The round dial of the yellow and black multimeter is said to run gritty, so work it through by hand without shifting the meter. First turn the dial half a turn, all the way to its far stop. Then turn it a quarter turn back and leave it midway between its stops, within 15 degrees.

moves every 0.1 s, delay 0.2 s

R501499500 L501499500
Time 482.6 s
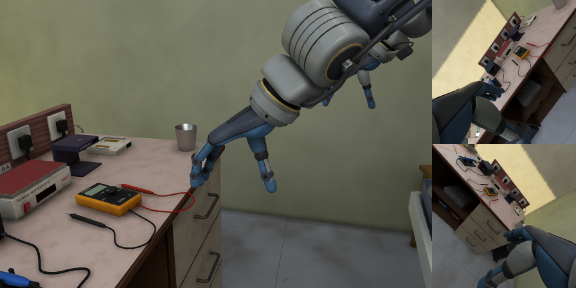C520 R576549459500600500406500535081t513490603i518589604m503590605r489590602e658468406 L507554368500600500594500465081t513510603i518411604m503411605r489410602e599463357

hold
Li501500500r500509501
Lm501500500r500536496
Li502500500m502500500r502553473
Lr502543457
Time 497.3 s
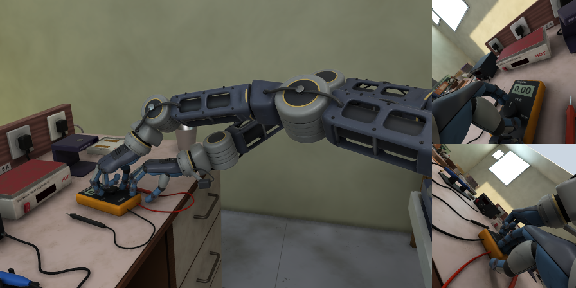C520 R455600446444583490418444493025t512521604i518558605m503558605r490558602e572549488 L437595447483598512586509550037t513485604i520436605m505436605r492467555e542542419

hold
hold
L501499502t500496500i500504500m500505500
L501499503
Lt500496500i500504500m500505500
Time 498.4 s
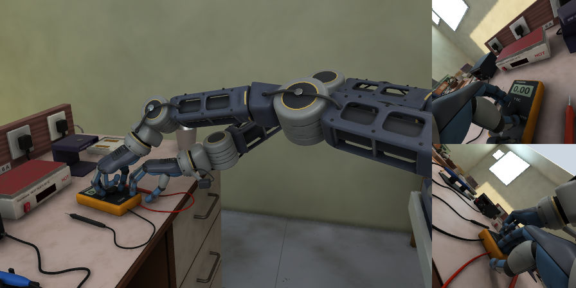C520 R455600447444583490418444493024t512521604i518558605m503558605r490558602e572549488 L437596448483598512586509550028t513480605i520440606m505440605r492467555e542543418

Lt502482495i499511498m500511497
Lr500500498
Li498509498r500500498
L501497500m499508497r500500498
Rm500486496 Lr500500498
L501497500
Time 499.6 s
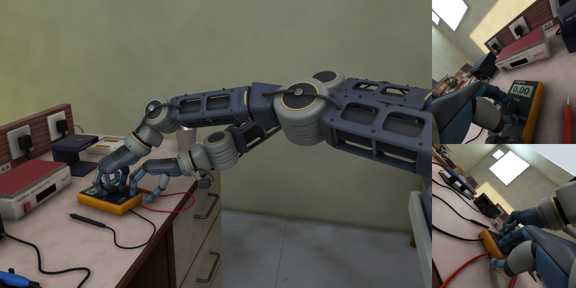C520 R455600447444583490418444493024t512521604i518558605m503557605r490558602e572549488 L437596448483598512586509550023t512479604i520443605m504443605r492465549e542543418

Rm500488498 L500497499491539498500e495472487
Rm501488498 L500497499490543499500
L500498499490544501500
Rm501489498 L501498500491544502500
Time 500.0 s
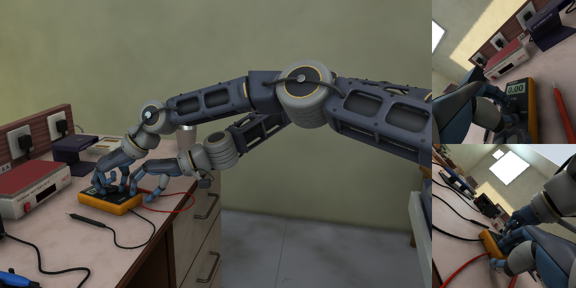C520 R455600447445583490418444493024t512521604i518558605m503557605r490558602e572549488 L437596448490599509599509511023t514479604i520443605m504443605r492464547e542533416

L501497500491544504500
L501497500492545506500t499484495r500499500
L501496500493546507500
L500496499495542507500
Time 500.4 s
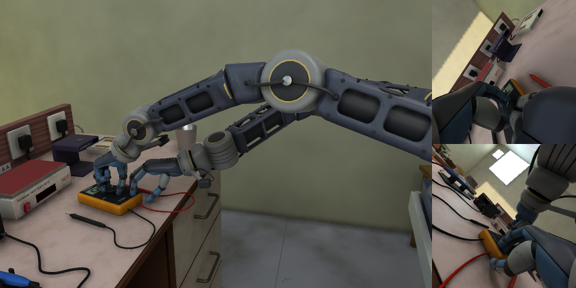C520 R455600447444583491418444494024t512521604i518558605m504557605r490558602e572549488 L438596448490600501585509447022t514478604i520444605m504443605r492464547e533526400

Rm500490498 L500496499497532506500
L501496499498520504500
L501496499499509502500t498483495m501509496
hold
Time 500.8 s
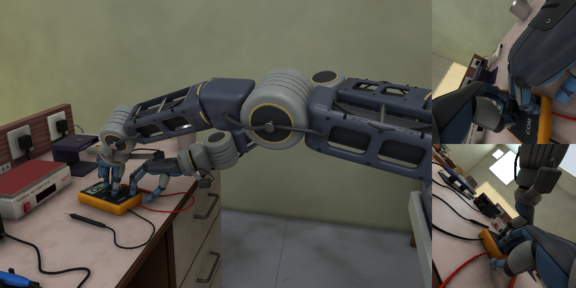C520 R455600447444583491418444494024t512521604i518558605m504558605r490558602e572549488 L437596448481598501540509409023t514478604i520444605m504443606r492464547e525534387

hold
L500496500501492499500
L500496500502482497500t496483495
Rm500490498 L500497500504470494500
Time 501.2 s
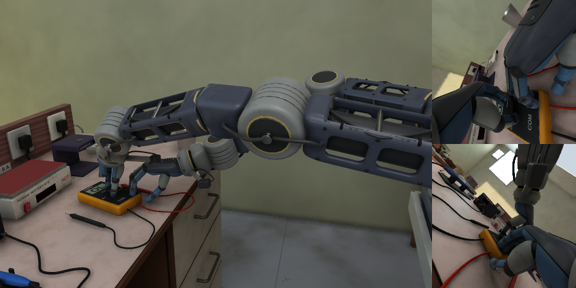C520 R455600447444583491418444494024t512521604i518558605m503557605r490558602e572549488 L437596448479598502532508406023t515478604i520444605m505443606r492464547e524537387

Rm500490498 L500497500506459493500
L500497499507455494500
L500497499508454495500
L500497498509454496500t503484495i499507498m499510496
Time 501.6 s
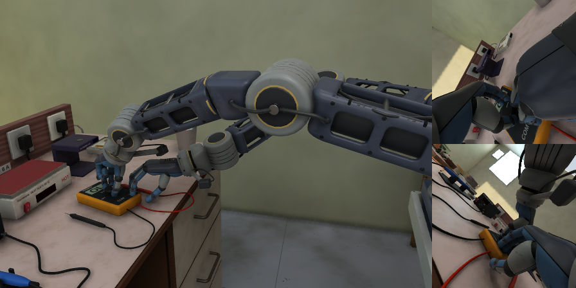C520 R455600447444583490418444493025t512521604i518558605m503559605r490558602e572549488 L437596448487599500569509428022t510478604i520445605m506442606r492464547e529528393

L500497498510454497500
Rm500489498 L501496498510455500500
L501496499510455502500t504484496
L501496499509458503500
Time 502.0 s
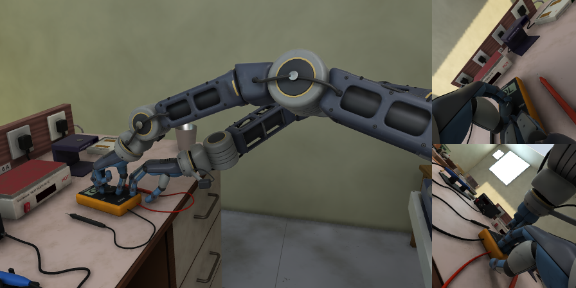C520 R455600446444583490418444493025t512521604i518558605m503559605r490558602e572549488 L437596448493599507599508489022t510478604i520444605m505443605r492464547e539530411

R501510499m501489498 L501497498506468503500
L502497498503480502500
L501497498502490501500t504485495i498509497
hold
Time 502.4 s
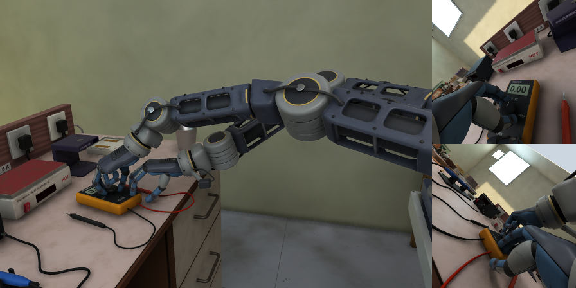C520 R455600447444583490418444493025t512521604i518558605m503558605r490558602e572549488 L437596448484598513588509546021t510477604i520443605m505444605r492464547e543542419

Lt504483495i498513497m500510496
R502510499 L501496499
Lt502490497i499507498m500506498
Lt500498500i500501500m500501500
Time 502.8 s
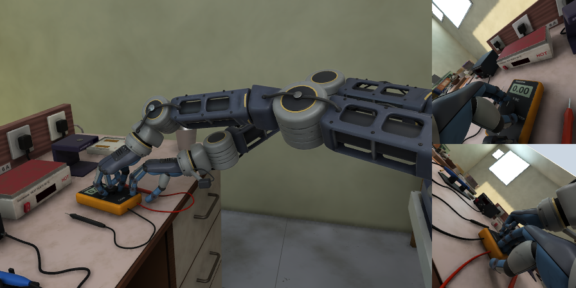C520 R455600447444583490418444494025t512521604i518558605m504558605r490558602e572549488 L437596448482598513584508554021t512477604i520443605m505444605r492464547e542545418

Lt500501500i500497500m500498500
Lt500503500i500496500m500496500
Lt500505499i500494499m500493499r500501501
Rm499488498 Lt501506500i500494499m500494499r500501504
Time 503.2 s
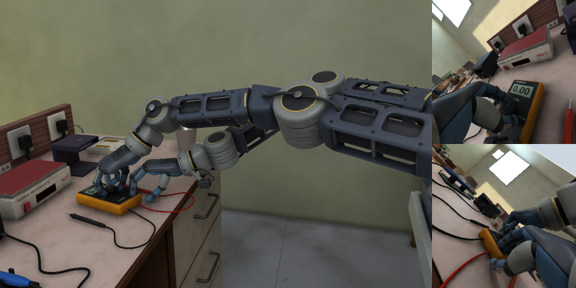C520 R455600447444583490418444494025t512521604i518558605m504559605r490558602e572549488 L437596448482597513584508554026t511479604i520441606m505442606r492464547e542544418

Li500497500m500496499r500501504
Lm500499500r500501505
Rm500488497 Lr500501504
Lm500501500r500501504
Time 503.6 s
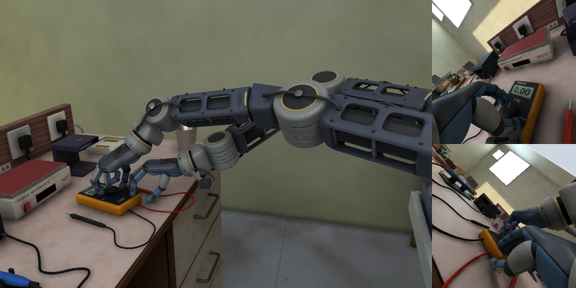C520 R455600446445583490418444493025t512521604i518558605m503559606r490558602e572549488 L437595448482597513584509554038t512485604i520435605m505435605r492465551e542544418

Rm501488497
hold
R502510500
hold
hold
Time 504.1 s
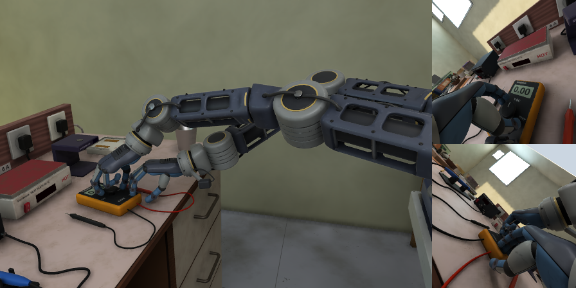C520 R455600447444583490418444493025t512521604i518558605m503558605r490558602e572549488 L437596448482597513584509554038t512486604i520436605m505436605r492466555e542544418

hold
hold
L501500499
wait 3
R503503499t500490500i500510500m500498498r500510500 L500493499t501510500i500490500m500490500
R504495500t500483500i500516500m500502499r500512500 L500486498t501516500i500484500m500484500
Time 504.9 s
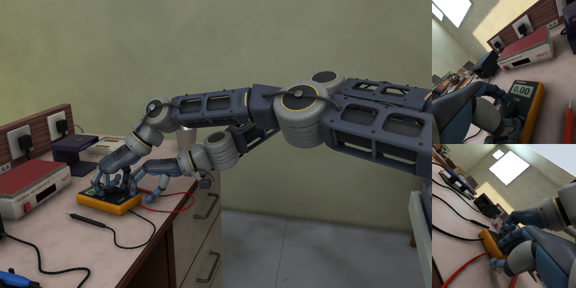C520 R455600447444583490418444493025t512521604i518558605m503559605r490558602e572549488 L437596448482597513584509554038t512486604i520436605m505436605r492466555e542544418

R509485500m500505499r500512500 L500477498
R516475500m500513501r500509500 L501470499
R524472501m500513501e518475511 L503465496
R530470502m500510501e524476514 L505466492m500499500
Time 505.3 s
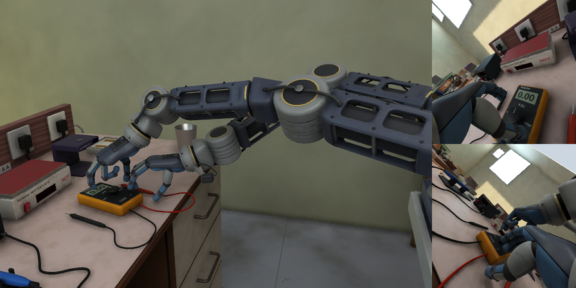C520 R458596447446584490416445494049t512506604i518573605m503562604r489571603e573545489 L437589448482598513584509554067t513500604i520421606m505421605r492466555e542542418

R534470503m500505500e527472513 L507468487
R535472503e528472511 L509472482
R533476502 L511477480
R529481502 L510483479
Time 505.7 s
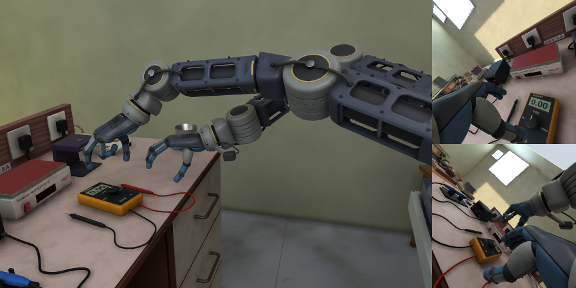C520 R471584448446584490416445494057t512504604i518574605m503574605r489575603e583533494 L439575444482597513584508554070t513502604i520420605m505419605r492466555e545531418

R522486501 L508488483e511485503
R514491500 L506492489
R507495500 L503496494
hold
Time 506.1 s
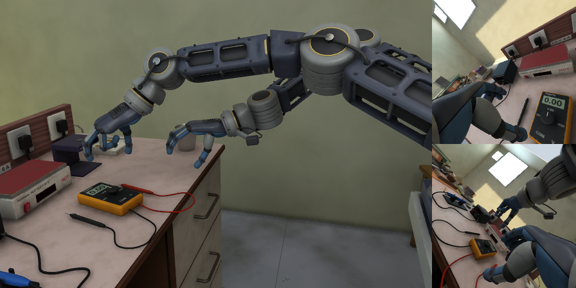C520 R482576449446584490416446494058t512504604i518574605m503574605r489575603e593524497 L442569436482597513584508554070t513502604i520420605m505419605r492466555e552520420

hold
hold
hold
hold
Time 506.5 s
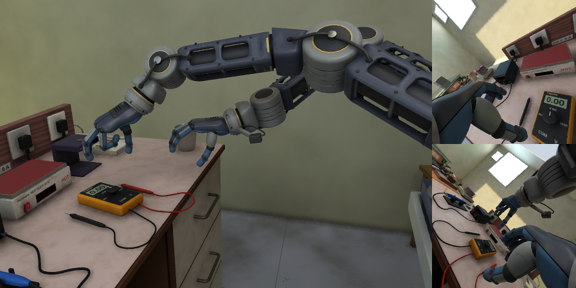C520 R483576449446584490416446494058t512504604i518574605m503574605r489575603e595523497 L443568435482597513584509554070t513502604i520420605m505419605r492466555e553518420

hold
hold
hold
hold
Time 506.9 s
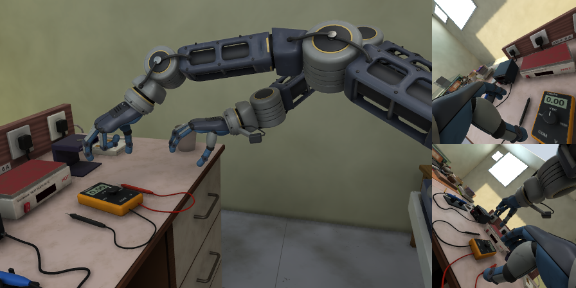C520 R483576449446584490416446494058t512504604i518574605m503574605r489575603e595523497 L443568435482597513584509554070t513502604i520420605m505419605r492466555e553518420

hold
hold
hold
hold
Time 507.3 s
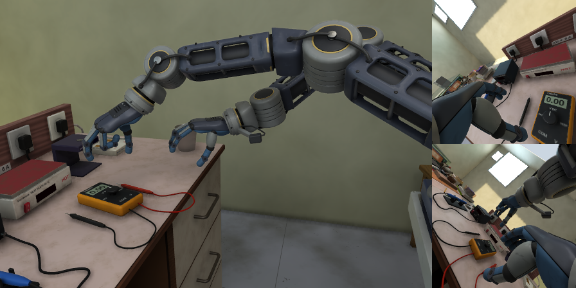C520 R483576449446584490416446494058t512504604i518574605m503574605r489575603e595523497 L443568435482597513584509554070t513502604i520420605m505419605r492466555e553518420

done
